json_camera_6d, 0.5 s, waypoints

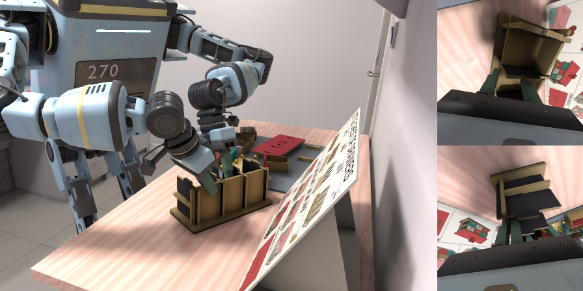R -19 94 750, 38 73 57, -60 -27 75, 5. L 8 79 843, 18 98 6, 58 -5 -81, 47. Base. Camera 426, 3 -94 -33
{"right": {"position": [-0.019, 0.094, 0.750], "rotation": [-0.703, 0.627, -0.335, -0.601, -0.272, 0.752], "gripper": 0.005}, "left": {"position": [0.008, 0.079, 0.843], "rotation": [0.797, -0.181, 0.576, 0.578, -0.052, -0.815], "gripper": 0.047}, "base": [0.000, 0.000, 0.000]}

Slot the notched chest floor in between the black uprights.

{"right": {"position": [-0.021, 0.098, 0.754], "rotation": [-0.699, 0.628, -0.342, -0.612, -0.278, 0.741], "gripper": 0.000}, "left": {"position": [0.008, 0.080, 0.843], "rotation": [0.795, -0.181, 0.579, 0.578, -0.061, -0.814], "gripper": 0.046}, "base": [0.000, 0.000, 0.000]}
